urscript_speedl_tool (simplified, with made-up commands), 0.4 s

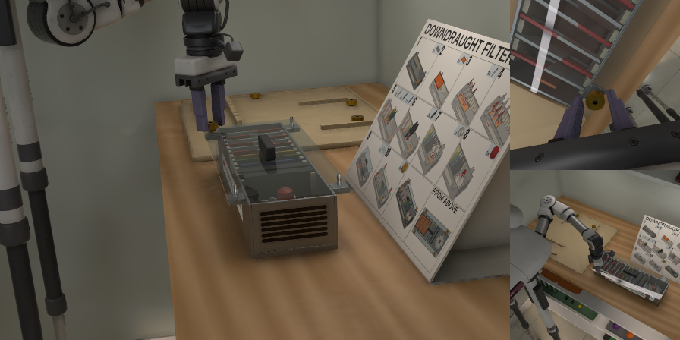R -99 329 1326, 0 100 0, -62 0 -79, 34. Base. Camera 1232, -2 30 95, 100 6 0

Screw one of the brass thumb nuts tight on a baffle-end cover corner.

speedl(in_tool([0.000, 0.000, 0.000, 0.00, 0.01, -2.17]), a=5)
rq_move(175)
set_base([0.000, 0.000, 0.000])
